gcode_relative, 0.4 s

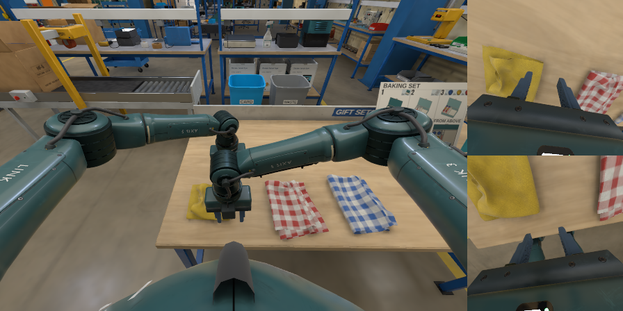R 357 10 85, 0 -4 -100, 2 -100 4, 53. L 524 12 85, 0 -6 -100, 5 -100 6, 50. Base. Head 0 43. Camera 113 1 557, 73 0 -68, 0 -100 0

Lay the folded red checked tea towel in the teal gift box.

M100 (base) 3.1 -56.3 0.2
